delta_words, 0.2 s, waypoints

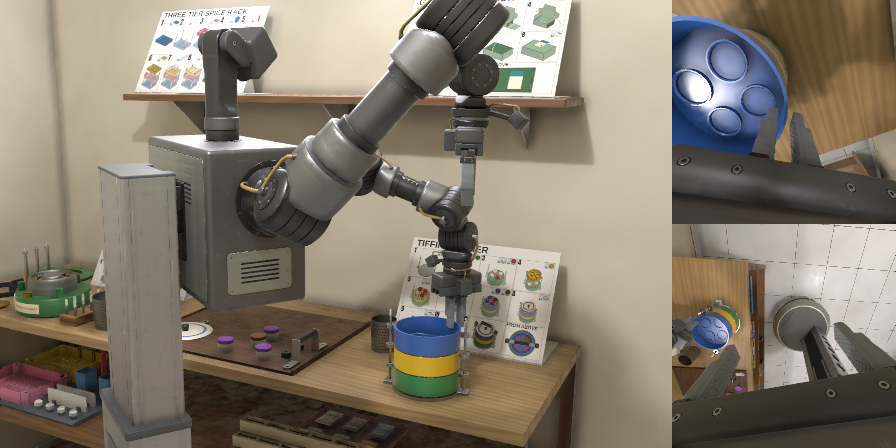R 237 200 1327, 0 100 0, -20 0 -98, 110. L 282 562 1695, 0 100 0, 92 0 39, 16. Camera 715, 0 19 98, 100 0 0

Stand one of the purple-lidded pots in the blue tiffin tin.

R right 0 L left 11 up 39 away 5 tipaway 0 open 3
